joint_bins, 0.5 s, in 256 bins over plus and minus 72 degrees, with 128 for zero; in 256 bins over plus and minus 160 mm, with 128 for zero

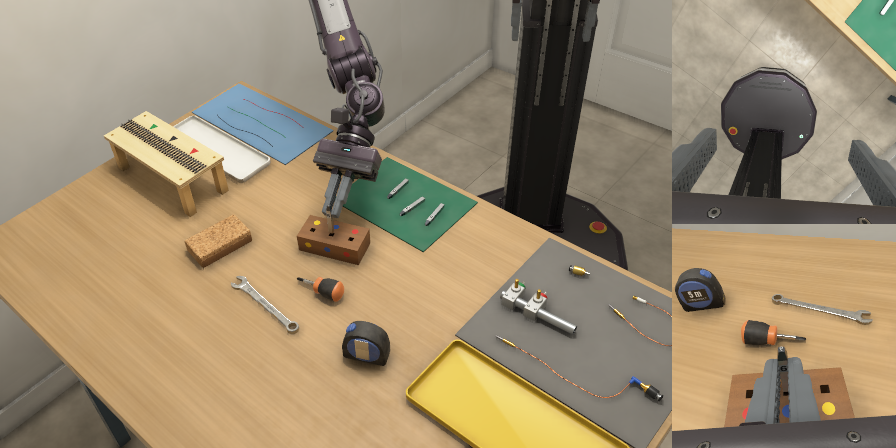R joints 76 73 -126 100 19 -37 98, 570 -425 890, 84 -21 -50, -23 -97 1, 7. L joints 138 2 -108 118 -51 35 -149, 302 -60 1090, 0 0 -100, 0 -100 0, 110. Torso joints 778. Camera 1491 -194 1755, -70 -17 -69, -16 98 -8

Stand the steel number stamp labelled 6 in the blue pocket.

127 127 128 126 128 129 130 0 128 128 128 128 128 128 128 255 128
